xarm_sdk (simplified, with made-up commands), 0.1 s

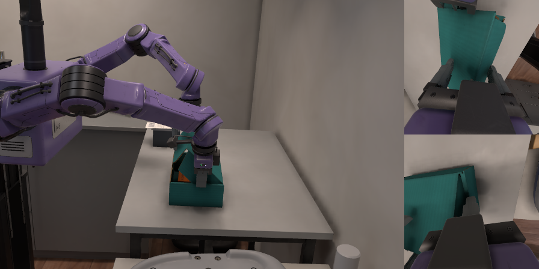R 565 -116 85, -1 29 -96, 7 -96 -29, 0. L 521 0 154, 5 0 -100, -100 -5 -5, 81. Base. Camera 583 -1177 603, -2 94 -33, 100 4 6
right.set_servo_cartesian([564.6, -115.7, 85.0, -163.4, -0.5, 4.0])
right.set_gripper_position(0)
left.set_servo_cartesian([520.9, -0.1, 153.5, -177.1, -0.2, -86.9])
left.set_gripper_position(736)
base.move(0.0, 0.0, 0.0)

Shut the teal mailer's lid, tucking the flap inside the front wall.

right.set_servo_cartesian([564.6, -116.3, 75.6, -164.0, 0.0, 4.2])
left.set_servo_cartesian([525.1, 0.2, 137.8, -173.1, 0.1, -86.9])
left.set_gripper_position(691)
